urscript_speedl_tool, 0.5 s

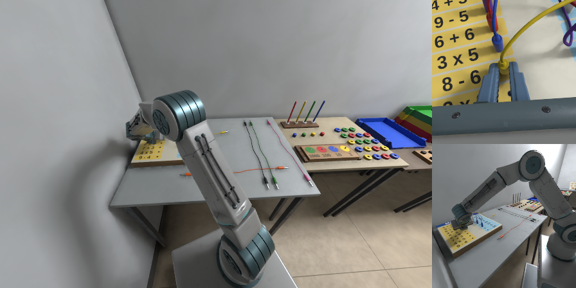R -309 522 616, 7 74 67, 100 -1 -10, 13. Base. Head -23 43. Camera 587, 0 68 73, 100 0 0

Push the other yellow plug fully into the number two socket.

speedl(in_tool([0.001, 0.001, 0.001, 0.00, 0.01, 0.00]), a=5)
rq_move(203)
set_base([0.000, 0.000, 0.000])
set_head([0.00, 0.00])
